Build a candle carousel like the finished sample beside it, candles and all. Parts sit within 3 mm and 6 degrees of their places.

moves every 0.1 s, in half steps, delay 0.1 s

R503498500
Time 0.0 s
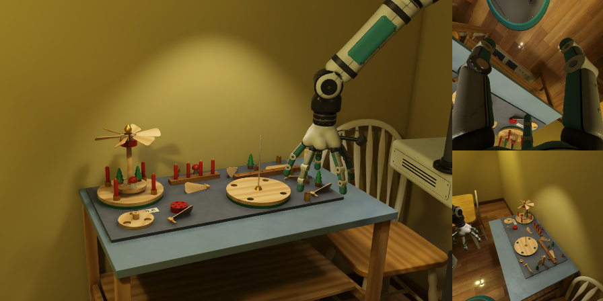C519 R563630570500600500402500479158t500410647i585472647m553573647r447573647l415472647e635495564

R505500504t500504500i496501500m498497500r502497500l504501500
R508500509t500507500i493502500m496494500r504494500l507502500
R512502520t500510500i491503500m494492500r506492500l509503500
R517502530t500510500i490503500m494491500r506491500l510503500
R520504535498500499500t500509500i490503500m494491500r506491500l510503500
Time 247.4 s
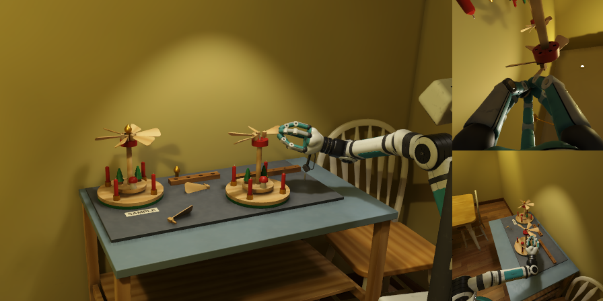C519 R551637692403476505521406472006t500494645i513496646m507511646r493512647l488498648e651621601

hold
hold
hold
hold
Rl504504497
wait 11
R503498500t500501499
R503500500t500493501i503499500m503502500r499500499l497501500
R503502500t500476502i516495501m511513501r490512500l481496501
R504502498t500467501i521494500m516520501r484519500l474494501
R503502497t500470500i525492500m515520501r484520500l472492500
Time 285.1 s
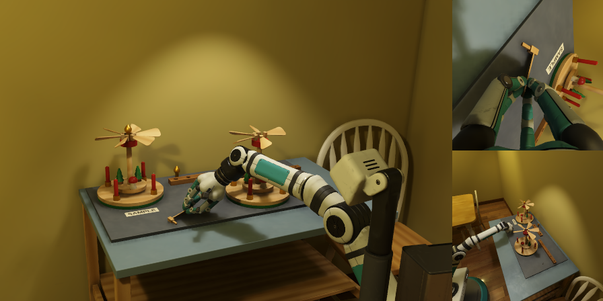C519 R472683635433572515480463591007t500485647i508497650m506508650r494507650l486494647e579650547

R501478498t500511494i480507489r511486488
R503464500t500510495
R503456500l513507493
R501460498
R501472498
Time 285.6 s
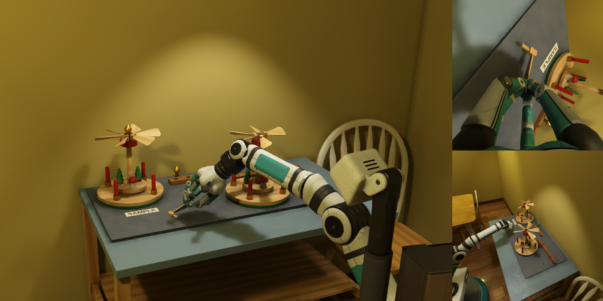C519 R472677635433572515480463591005t500487646i506498649m505509648r494507647l488495646e578651549

R501484498
hold
hold
hold
hold
R517484496506504502500
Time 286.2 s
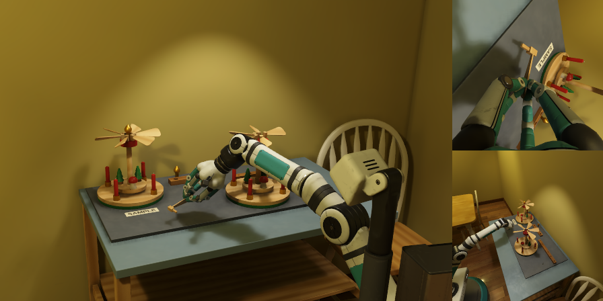C519 R472673635433572515480463591005t500487646i506498649m505509648r495507647l488495646e577652549

R531470494512510505500
R552454497524516509500
R568450499532522511500
R582442511543528514500
R588442526550532518500
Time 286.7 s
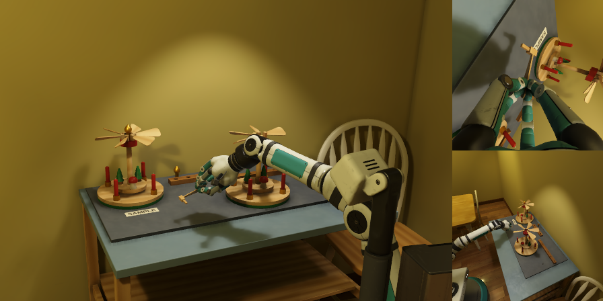C519 R484663636431562538496444583005t500487646i506498649m505509648r495507647l488495646e589641536

R587434536553532523500
R580424535554530526500
R578416528554526526500
R578410518554524526500
R585412510551524526500
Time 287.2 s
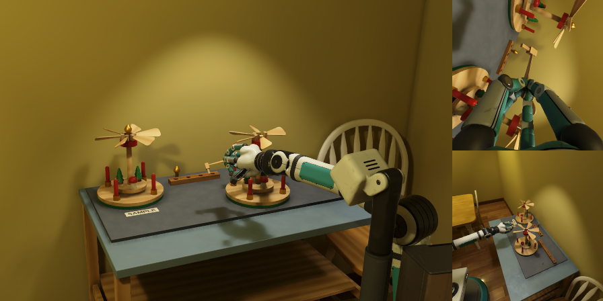C519 R506643645438518577529415544005t500487646i506498649m505509648r495507647l488495646e605634517

R589418506548524524500
R599428506547526521500
R607442508548528517500
R608464520548528514500
R606484536548528508500
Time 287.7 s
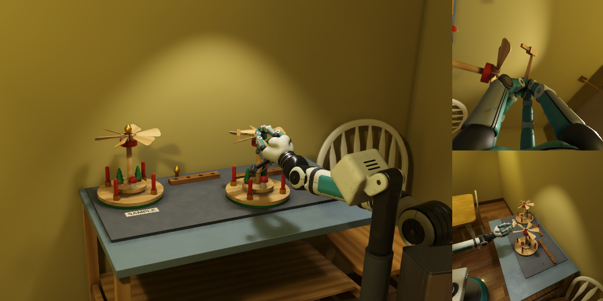C519 R532622647458470586550414494005t500487646i506498649m505509648r495507647l488495646e612633508

R595514555540526502500
R582538568531524500500
R558546568521518497500
R531542560513514497500
R508528540507510498500
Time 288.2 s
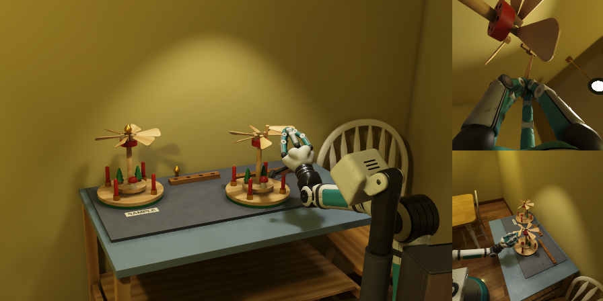C519 R553628662474446580545420460005t500487646i506498649m505509648r495507647l488495646e607634520

R491514524503504500500
R491502508
R496498502
hold
hold
hold
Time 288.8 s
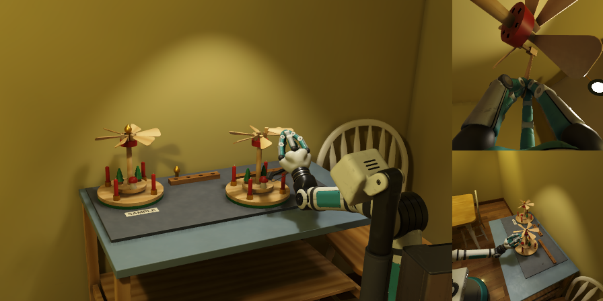C519 R552631667477444580544421457005t500487646i506498649m505509648r495507647l488495646e604636528

R503502497502502501500
R501506496503504500500
R498510496501506498500
R499510494498508499500
R496510492496512499500
R493510489496516499500
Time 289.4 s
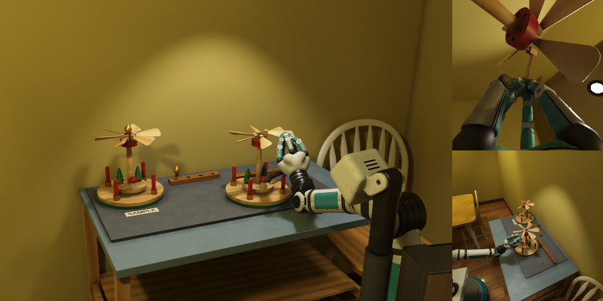C519 R551634667480444580541421455005t500487646i506498649m505509648r495507647l488495646e603636528

R486508483497524500500
R484506479497532500500
R485502480498528499500
R490500487500520500500l512508492
hold
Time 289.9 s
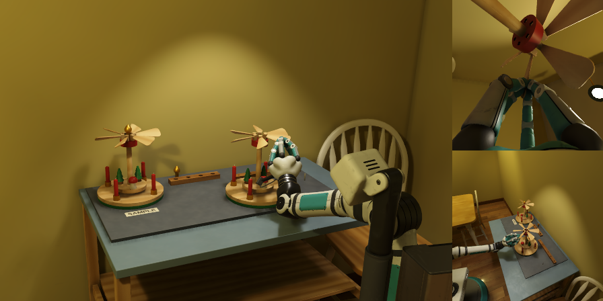C519 R548636663497447584530419450005t500487646i506498649m505509648r495507647l488495646e600636528

R500500497500504500500
hold
hold
hold
R504496501500496500500
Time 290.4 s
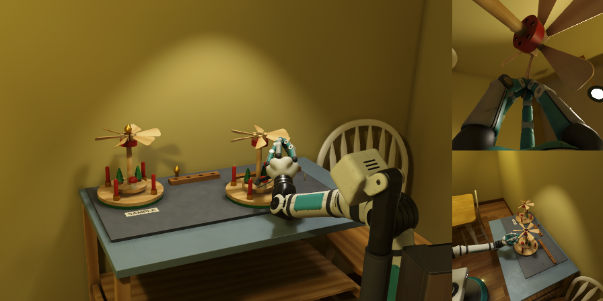C519 R547637662502446584528419448005t500487646i506499649m505509648r495507648l488495646e599636528

R507498501500492500500
R507498501500492500500
R506498502500492500500
hold
hold
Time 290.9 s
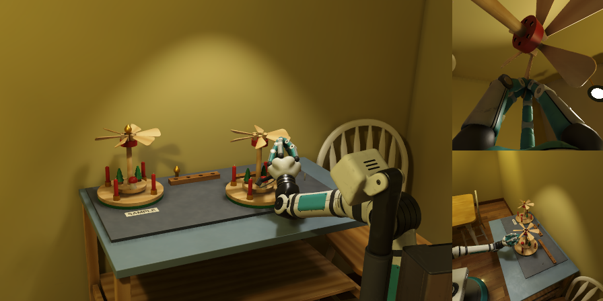C519 R548637663497447584530419450005t500487646i506498649m505509648r495507648l488495646e600636528

hold
R501498496500504500500
R498498493500508500500
R494498492500510500500
R495498493500510500500
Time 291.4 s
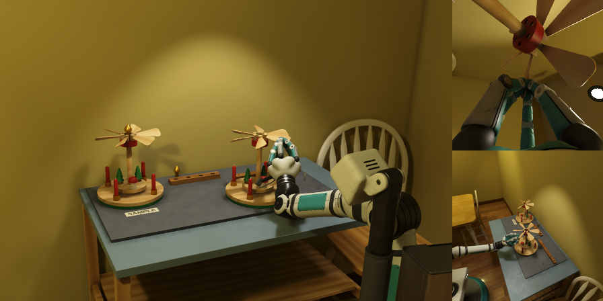C519 R547637662498447585529419449005t500487646i506498649m505509648r495507648l488495646e599636528

hold
R501498496502502501500
hold
hold
R503496500
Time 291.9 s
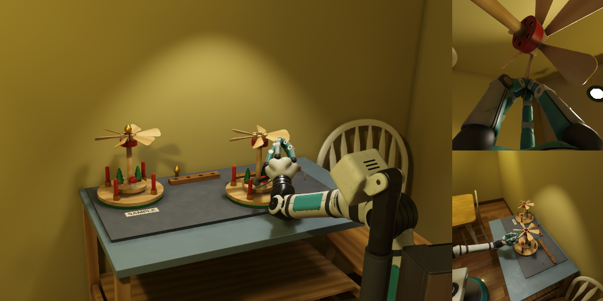C519 R546637661503446584527419448005t500487646i506498649m505509648r495507648l488495646e598637528

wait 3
R501500498t500505498i490503495m495492495r506492495l506504497
Rt500499500i499500500m500499500r500499500l501500500
R503502500i501500499m500501500r499500500l499500500
R504502498i501499497m500500499r499500499
R503504497t500500499i502499498r499500499l499501499
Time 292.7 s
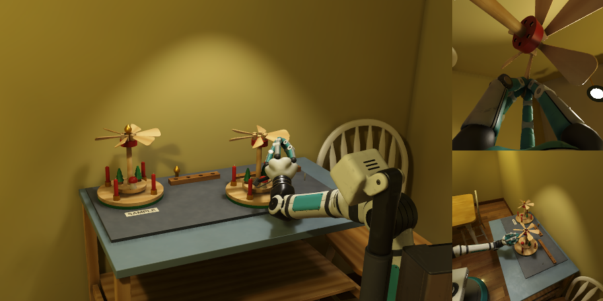C519 R546637661503446584527419448009t500485647i508498650m507511649r494508648l487494647e598637529

Rt500499499i502499498m500499499r499501499l499500499
Rt500495500i505498499m502502499r497504500l495499500
Rt500490500i511495498m505506499r493510499l490499500
Rt500487500i518493497m507508498r492512499l485498500
Rt500488500i517494499m508510499r492511499l487497500
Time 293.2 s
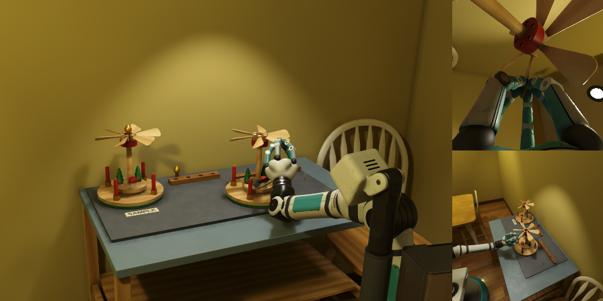C519 R546638661503446584527419448017t500481646i513497647m509513647r491512647l483493646e598637529

R503500497t500490501i513496501m507509500r493510500l489497501
R502502491t500495501i506498502l495498501
R502508478t500499500i502499501r497503500l499499500
R502510466t500502500r499501500l501500500
R503500456497500500500
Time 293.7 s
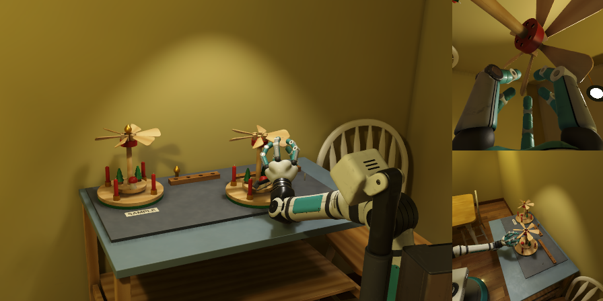C519 R546639659503446584527419448046t500467647i529491647m517524647r482525646l470490647e598636527

R503482453496498499500
R502452460
R503430474498498499500
R502432488502500501500
R500448497503504503500
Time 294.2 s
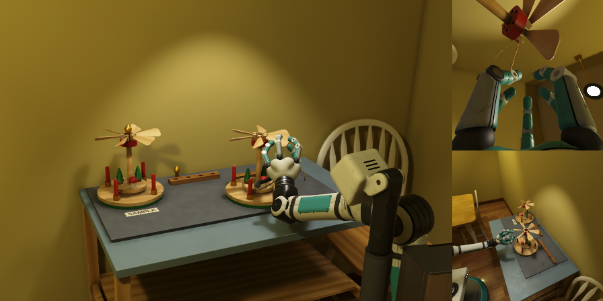C519 R546631649501448585527418450045t500469647i529490647m518525647r482525646l471490646e604634518

R499472502
R500490500503500500500
R503498500
hold
hold
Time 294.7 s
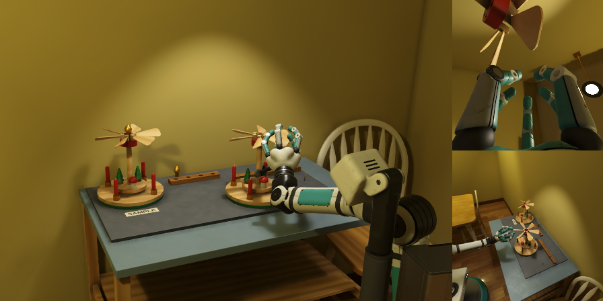C519 R546624649503446584527419448045t500469647i529490647m518525647r482525646l471490646e604634517

hold
R503496497
R503490497e500492500
R503478500e499480502
R503468500e499468502
R503460500e500460500
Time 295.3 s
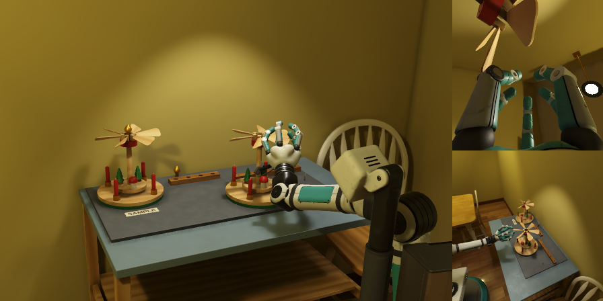C519 R546621649503446584527419448045t500469647i529490647m518525647r482525646l471490646e604632517

R503450497e500458500
R503444497e501458498
R501448498e501458498
R503454500e500458500
R503458500e500458500
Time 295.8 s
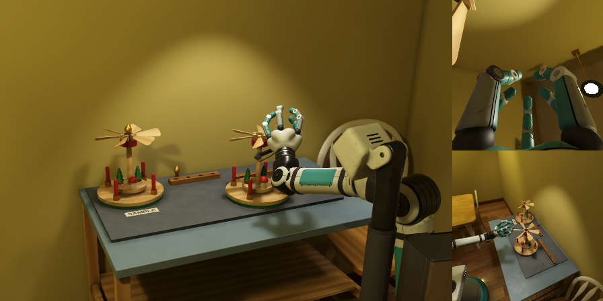C519 R546608649503446584527419448045t500469647i529490647m518525647r482525646l471490646e605621517

R503458497e500458500
R503456497e500458500
R503456500e500458500
R503456500e499458502
R501456498e500458500
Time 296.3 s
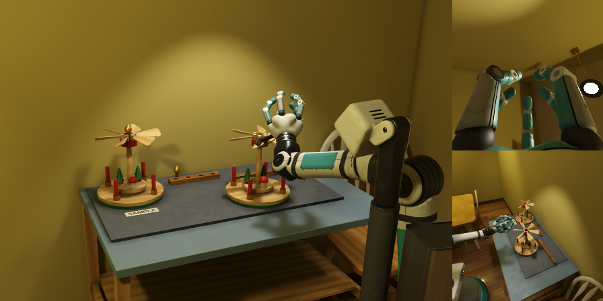C519 R546597649503446584527419448045t500469647i529490647m518525647r482525646l471490646e605609517

R503458497e500458500
R504458498e500458500
R504456498e500458500
R503456500e499458502
R501456498e499458502
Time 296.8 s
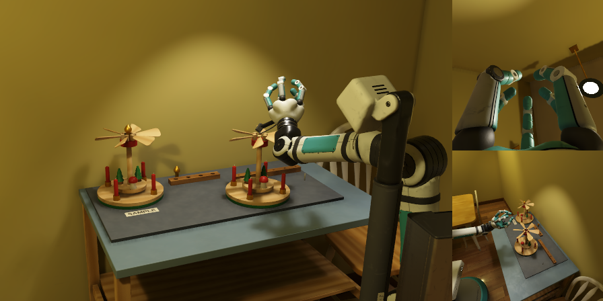C519 R546586649503446584527419448045t500469647i529490647m518525647r482525646l471490646e605598517

R503458497e500458500
R503456497e500458500
R504456498e500458500
R503458500e499458502
R503464500e499458502
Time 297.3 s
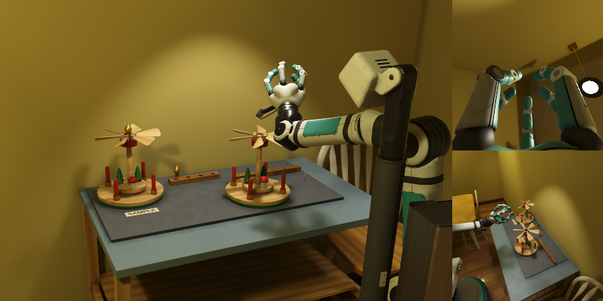C519 R546574649503446584527419448045t500469647i529490647m518525647r482525646l471490646e605586517

R503472500e497464503
R504484498e499478502
hold
hold
hold
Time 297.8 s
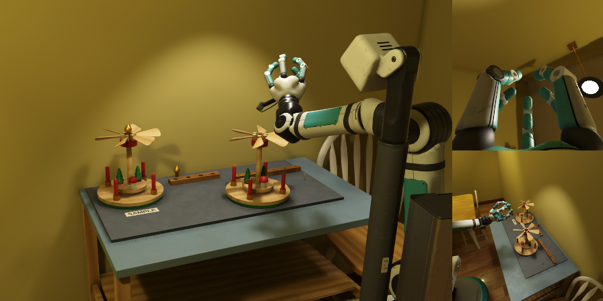C519 R546570649502446584527419448045t500469647i529490647m518525647r482525646l471490646e604579517

R503490497
R501484498e500488500
R501474498e499474502
R504464498e499464502
R504456498e500460500
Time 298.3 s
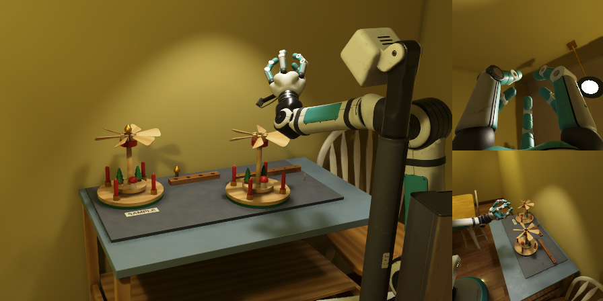C519 R546566649503446584527419448045t500469647i529490647m518525647r482525646l471490646e604576517

R504448498e501458498
R503446497e501458498
R503452497e500458500
R503454500e500458500
R503454500e500458500
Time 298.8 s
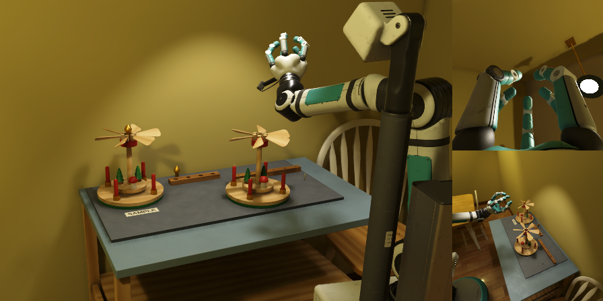C519 R546553649503446584527419448045t500469647i529490647m518525647r482525646l471490646e605565517

R504458498e500458500
R503458497e500458500
R503456497e500458500
R504456498e499458502
R504456498e499458502
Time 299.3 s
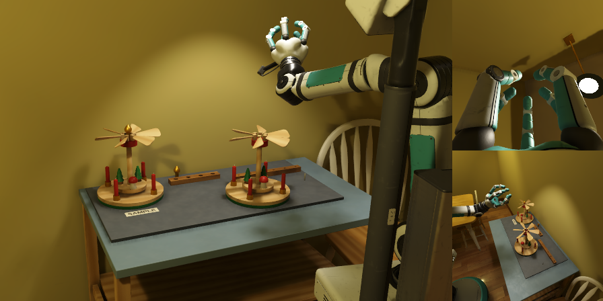C519 R546542649503446584527419448045t500469647i529490647m518525647r482525646l471490646e605554517

R504456498e499458502
R501456498e499458502
R501456498e499458502
R504454498e500458500
R504456498e500458500
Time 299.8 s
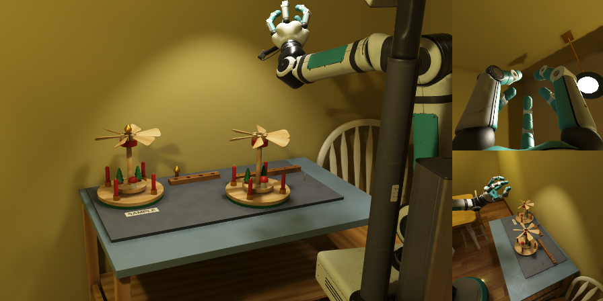C519 R546530649503446584527419448045t500469647i529490647m518525647r482525646l471490646e605542517

R504458498e500458500
R503458497e499458502
R504456498e500458500
R504458498e500458500
R504464498e499458502
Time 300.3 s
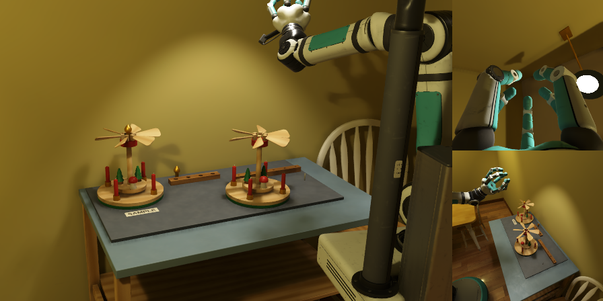C519 R546519649503446584527419448045t500469647i529490647m518525647r482525646l471490646e605531517

R503476497e497468503
R503488497e499484502
hold
hold
B501501500
B504505500
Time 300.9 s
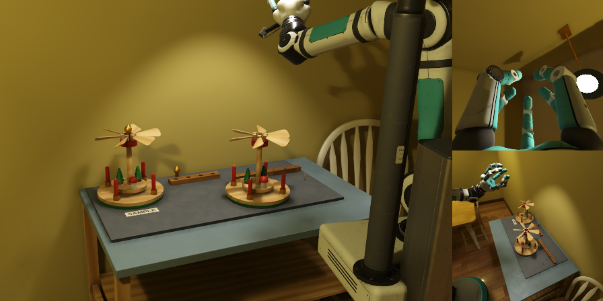C519 R546515649503446584527419448045t500469647i529490647m518525647r482525646l471490646e605524517

R503496500 B511512500
B519521500
B527529500
B533536499
B538541499
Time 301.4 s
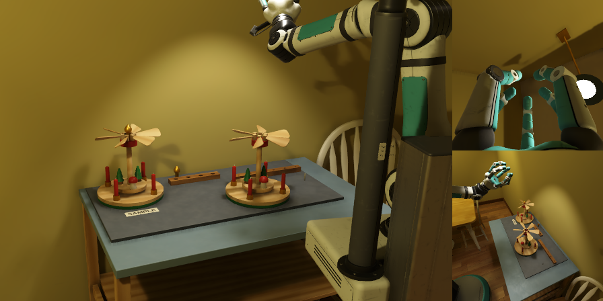C519 R537514654503446584527419448045t500469647i529490647m518525647r482525646l471490646e595524523

B541545500
B543547500
B544549499
B545549499
B543547500
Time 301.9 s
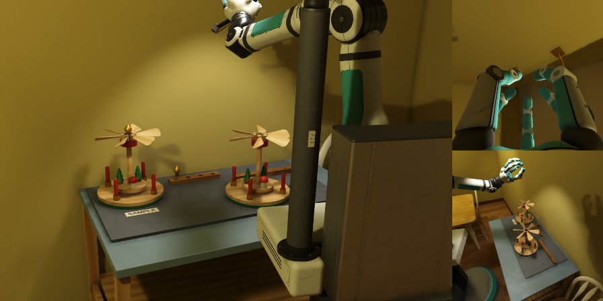C519 R508515672503446584527419448045t500469647i529490647m518525647r482525646l471490646e566524540

B540543500
B536539500
B531534499
B525527499
B518519500
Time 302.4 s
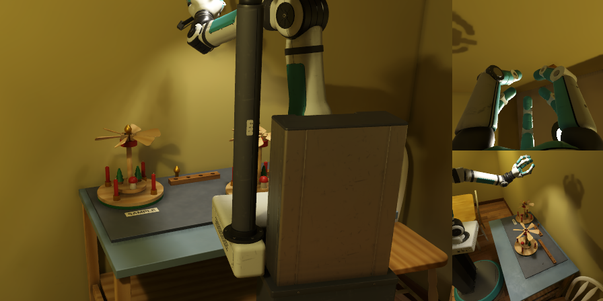C519 R482515688503446584527419448045t500469647i529490647m518525647r482525646l471490646e540524555

B510511500
hold
hold
hold
hold
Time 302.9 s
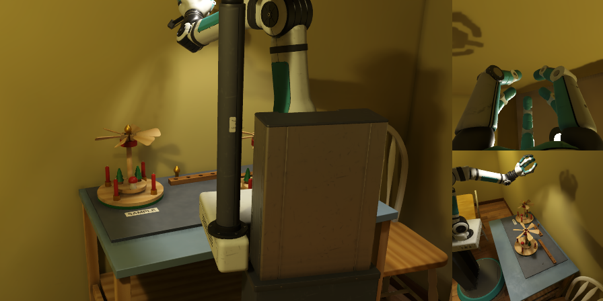C519 R476514691503446584527419447045t500469647i529490647m518525647r482525646l471490646e534524559

hold
hold
hold
hold
R503516500494494495500
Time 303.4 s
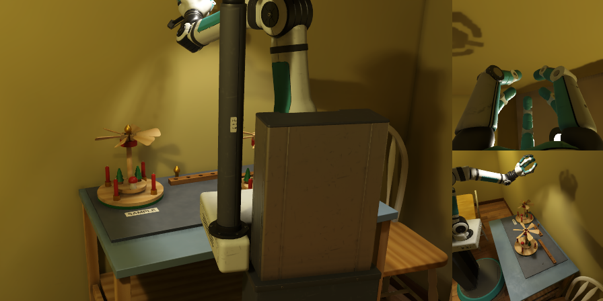C519 R476515692503446584527419447045t500469647i529490647m518525647r482525646l471490646e534524559

R501538506488488490500
R498566512477482484500
R494592516465476479500
R489608522458474478500
R485610527455474479500
